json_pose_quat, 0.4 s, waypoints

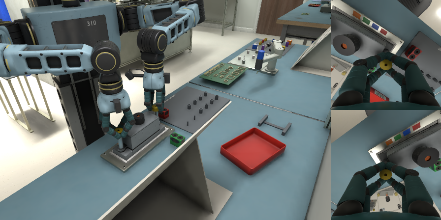R 490 -71 108, 0 0 -100, 21 98 0, 0, tips 19 -7 131, 19 7 131, -19 8 130, -19 -7 130. L 448 89 107, 0 0 -100, -71 70 0, 0, tips 19 5 130, 19 -5 130, -19 -7 130, -19 7 131. Base. Camera 997 -270 508, -68 50 -53, 60 80 -2
{"right": {"position": [0.490, -0.071, 0.108], "rotation": [0.001, 0.107, 0.994, 0.000], "gripper": 0.000, "thumb": [0.019, -0.007, 0.131], "index": [0.019, 0.007, 0.131], "middle": [-0.019, 0.008, 0.130], "ring": [-0.019, -0.007, 0.130]}, "left": {"position": [0.448, 0.089, 0.107], "rotation": [0.001, 0.385, -0.923, 0.000], "gripper": 0.000, "thumb": [0.019, 0.005, 0.130], "index": [0.019, -0.005, 0.130], "middle": [-0.019, -0.007, 0.130], "ring": [-0.019, 0.007, 0.131]}, "base": [0.000, 0.000, 0.000]}

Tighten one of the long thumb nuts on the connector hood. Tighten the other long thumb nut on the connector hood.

{"right": {"rotation": [0.000, -0.312, 0.950, 0.000], "gripper": 0.024, "thumb": [0.019, -0.020, 0.131], "index": [0.019, 0.020, 0.131], "middle": [-0.019, 0.020, 0.130], "ring": [-0.019, -0.020, 0.131]}, "left": {"position": [0.447, 0.089, 0.107], "rotation": [0.001, 0.731, -0.682, 0.000], "gripper": 0.024, "thumb": [0.019, 0.019, 0.131], "index": [0.019, -0.020, 0.131], "middle": [-0.019, -0.020, 0.131], "ring": [-0.019, 0.019, 0.131]}}
